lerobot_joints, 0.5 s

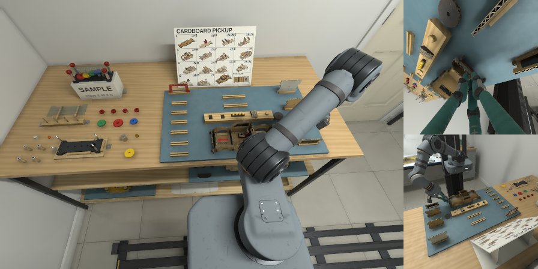R joints 1 55 53 86 -6 80 90, 455 -212 66, -1 51 -86, 0 -86 -51, 9. Torso joints 774. Base. Camera 10 164 774, 54 -3 -84, -6 -100 0
{"j1.pos": 1.4, "j2.pos": 54.7, "j3.pos": 53.4, "j4.pos": 85.8, "j5.pos": -5.6, "j6.pos": 80.4, "j7.pos": 90.4, "grip.pos": 7, "t1.pos": 773.7, "forward.pos": 0.0, "left.pos": 0.0, "turn_left.pos": 0.0}

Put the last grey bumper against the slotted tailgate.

{"j1.pos": 0.4, "j2.pos": 55.5, "j3.pos": 54.6, "j4.pos": 86.3, "j5.pos": -4.5, "j6.pos": 78.2, "j7.pos": 90.7, "grip.pos": 6, "t1.pos": 773.7, "forward.pos": 0.0, "left.pos": 0.0, "turn_left.pos": 0.0}
